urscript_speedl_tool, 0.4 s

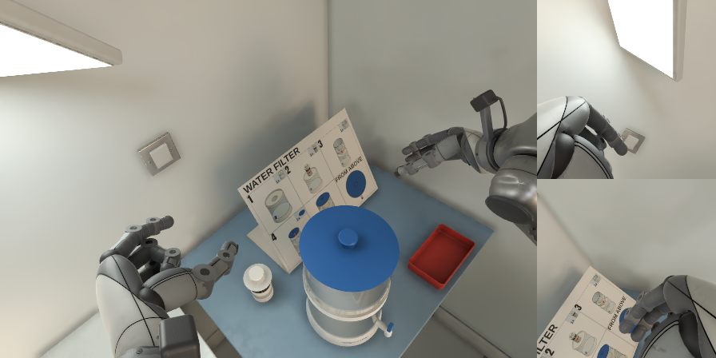R 197 469 440, -77 60 21, 49 35 80, 58, tips 12 13 134, 25 87 135, 6 88 135, -11 88 131. L -124 297 195, 34 45 83, 91 6 -40, 44, tips 12 -9 134, 17 -92 135, 6 -47 80, -11 -43 71. Base. Camera 889, -10 74 67, 99 14 0

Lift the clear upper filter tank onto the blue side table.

speedl(in_tool([-0.017, 0.017, 0.063, -0.11, 0.02, 0.08]), a=5) # right
rq_move(178) # right
set_thumb([0.003, 0.029, 0.000]) # right
set_index([0.000, -0.020, 0.000]) # right
set_middle([0.000, -0.022, 0.000]) # right
set_ring([0.000, -0.021, 0.000]) # right
speedl(in_tool([-0.069, 0.071, 0.211, -0.41, -0.13, 0.20]), a=5) # left
rq_move(155) # left
set_thumb([0.001, -0.006, 0.000]) # left
set_index([-0.003, 0.003, 0.000]) # left
set_middle([0.000, 0.000, 0.001]) # left
set_ring([0.000, -0.003, 0.000]) # left
set_base([0.000, 0.000, 0.000])
